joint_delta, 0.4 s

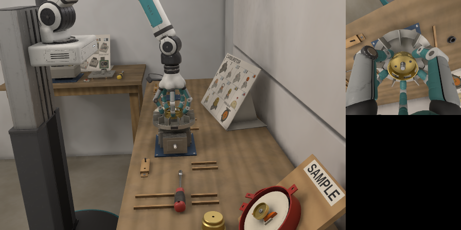R joints 18 43 111 -1 26 -34, 520 -152 989, 0 -1 -100, 96 29 0, 76, tips 0 -47 145, 43 -15 147, 26 36 147, -28 37 147, -45 -15 147. Torso joints 888. Base. Camera 544 -1494 1446, -2 94 -34, 100 1 -4

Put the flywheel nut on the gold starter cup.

R497469510501521501503t500499501i503500500m502502500r499501500l499500500 B500500500
